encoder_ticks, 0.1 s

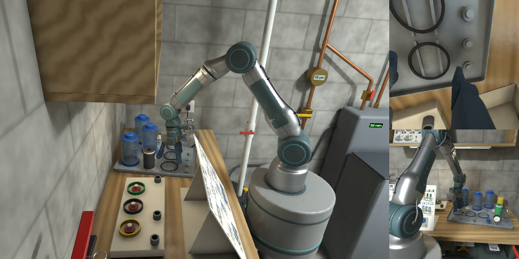R joints -6 33 107 2 52 -86, 508 59 57, -20 1 -98, -98 -1 20, 90. Torso joints 196. Base. Camera 51 1014 720, 34 -84 -42, -91 -40 7
1976,2422,3261,2071,2635,1075,90,196,0,0,2048

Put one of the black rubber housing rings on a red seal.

1975,2427,3260,2066,2632,1080,90,196,0,0,2048
